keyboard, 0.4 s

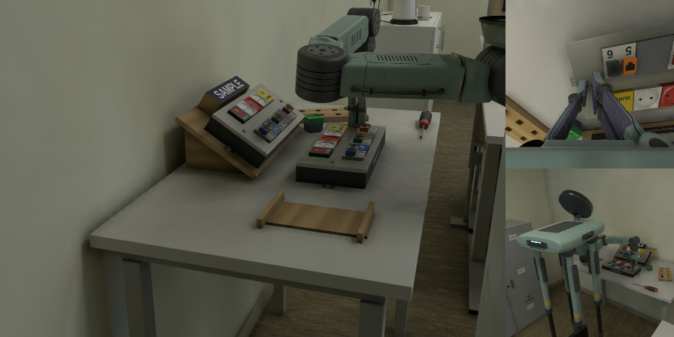R 265 403 1420, 0 100 0, -49 0 -87, 7. Base. Camera 464, -1 35 94, 100 1 0

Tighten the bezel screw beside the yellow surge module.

> z15
